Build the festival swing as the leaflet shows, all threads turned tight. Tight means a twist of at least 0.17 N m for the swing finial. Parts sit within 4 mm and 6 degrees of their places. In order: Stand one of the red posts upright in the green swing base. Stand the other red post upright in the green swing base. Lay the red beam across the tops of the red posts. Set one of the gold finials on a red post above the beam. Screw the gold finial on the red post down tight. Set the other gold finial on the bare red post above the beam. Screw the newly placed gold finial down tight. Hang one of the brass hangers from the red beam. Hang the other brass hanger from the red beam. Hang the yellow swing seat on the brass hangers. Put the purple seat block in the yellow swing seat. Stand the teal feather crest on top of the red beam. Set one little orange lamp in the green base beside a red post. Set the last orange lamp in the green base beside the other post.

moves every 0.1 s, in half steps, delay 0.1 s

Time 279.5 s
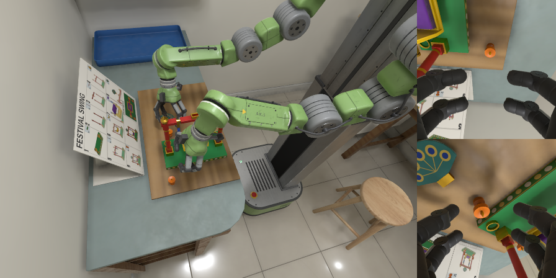C556 R473679393505591459589478461064t518460646i518540647m482540647r482460646e544614437 L490654335466594494529505404042t518529631i518471631m482471631r482529631e587609350

Rt500490502i500510502m500510502r500490502
Rt500482502i500522502m500522502r500478502
Rt500473500i500528500m500528500r500471500
Rt500479499i500523498m500524498r500476498
Rt500488498
Rt500492498
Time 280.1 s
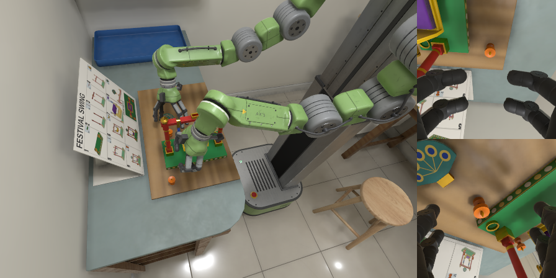C556 R473679393505591459590477462120t518432648i518569648m482569648r482431648e544614437 L490654335466594494529505404042t518529631i518471631m482471631r482529631e587609350

Ri500502499
Rt500498500
Rt500502500m500500499r500501500
R500500502504494504500t500509500i500494500m500494499r500506500
R494502506513484509500t500512500i500488500m500489500r500511500
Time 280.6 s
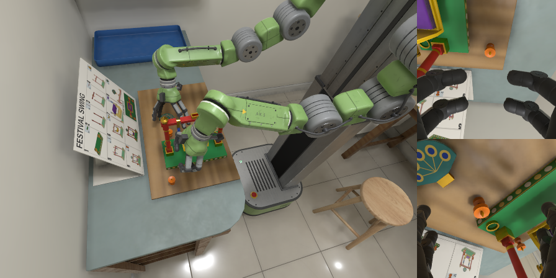C556 R473679393505591459590478462126t518426647i518574647m482574647r482426647e544614437 L490654335466594494529505404042t518529631i518471631m482471631r482529631e587609350

R489502509523472513500t500511500i500488500m500488500r500511500
R485504511531460516500t500508500i500489500m500489500r500511500
R483506511533454516500t500506500i500489500m500489500r500511500
R483506513535454514500t500505500i500489500m500489500r500511500
R487504513531460510500t500505500i500489500m500489500r500511500
